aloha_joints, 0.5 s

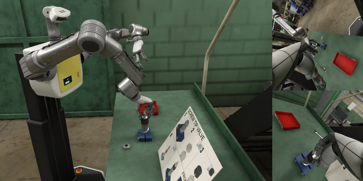R joints 116 32 -126 103 -127 15 -98, 566 17 140, 0 0 -100, 67 74 0, 32, tips 14 25 134, 26 73 135, 6 74 135, -11 46 60. L joints 3 93 11 119 -65 65 110, 449 349 336, 44 12 -89, -3 99 12, 104, tips 9 10 133, 26 -112 135, 6 -113 135, -11 -44 71. Torso joints 802. Base. Camera 915 -1043 784, -32 86 -40, 94 34 -2
[0.054, 1.629, 0.185, 2.076, -1.138, 1.131, 1.922, 1.00, 0.009, 0.010, 0.133, 0.026, -0.112, 0.135, 0.006, -0.113, 0.135, -0.011, -0.044, 0.071, 2.017, 0.553, -2.196, 1.803, -2.212, 0.264, -1.711, 0.31, 0.014, 0.025, 0.134, 0.026, 0.073, 0.135, 0.006, 0.074, 0.135, -0.011, 0.046, 0.060, 0.802, 0.000, 0.000, 0.000]

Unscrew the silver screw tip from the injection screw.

[0.056, 1.630, 0.183, 2.077, -1.138, 1.130, 1.923, 1.00, 0.009, 0.010, 0.133, 0.026, -0.112, 0.135, 0.006, -0.113, 0.135, -0.011, -0.044, 0.071, 1.991, 0.570, -2.149, 1.821, -2.210, 0.364, -1.665, 0.33, 0.014, 0.024, 0.134, 0.026, 0.074, 0.136, 0.006, 0.075, 0.135, -0.011, 0.046, 0.061, 0.802, 0.000, 0.000, 0.000]
